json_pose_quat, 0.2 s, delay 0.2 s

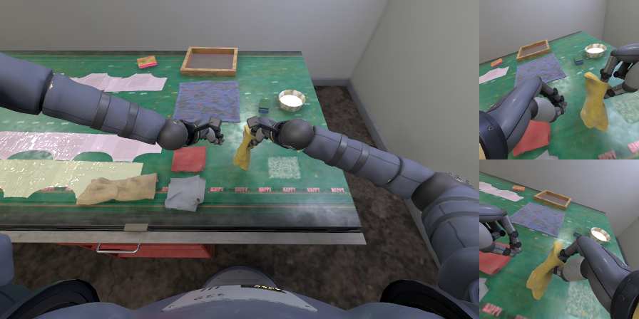R 549 -42 1000, 8 41 -91, 100 -3 8, 0, tips 15 38 125, 25 50 126, 8 52 126, -10 43 56, -22 42 51. L 548 68 1000, 9 -40 -91, -100 -4 -8, 0, tips 15 -42 124, 23 -50 125, 6 -50 125, -10 -41 60, -22 -40 55. Base. Head 0 55. Camera 122 0 1499, 57 0 -82, 0 -100 0
{"right": {"position": [0.549, -0.042, 1.000], "rotation": [0.118, -0.697, -0.685, -0.176], "gripper": 0.000, "thumb": [0.015, 0.038, 0.125], "index": [0.025, 0.050, 0.126], "middle": [0.008, 0.052, 0.126], "ring": [-0.010, 0.043, 0.056], "little": [-0.022, 0.042, 0.051]}, "left": {"position": [0.548, 0.068, 1.000], "rotation": [0.117, 0.698, -0.684, 0.176], "gripper": 0.000, "thumb": [0.015, -0.042, 0.124], "index": [0.023, -0.050, 0.125], "middle": [0.006, -0.050, 0.125], "ring": [-0.010, -0.041, 0.060], "little": [-0.022, -0.040, 0.055]}, "base": [0.000, 0.000, 0.000], "head": [0.001, 0.960]}

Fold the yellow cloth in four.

{"right": {"position": [0.547, -0.043, 1.002], "rotation": [0.122, -0.653, -0.735, -0.136], "thumb": [0.018, 0.065, 0.114], "index": [0.020, 0.038, 0.121], "middle": [0.005, 0.039, 0.119], "ring": [-0.010, 0.044, 0.056], "little": [-0.021, 0.041, 0.051]}, "left": {"position": [0.546, 0.073, 0.999], "rotation": [0.123, 0.697, -0.683, 0.182], "gripper": 0.044, "thumb": [0.015, -0.014, 0.124], "index": [0.024, -0.075, 0.126], "middle": [0.006, -0.079, 0.125], "ring": [-0.010, -0.039, 0.065], "little": [-0.022, -0.040, 0.058]}}
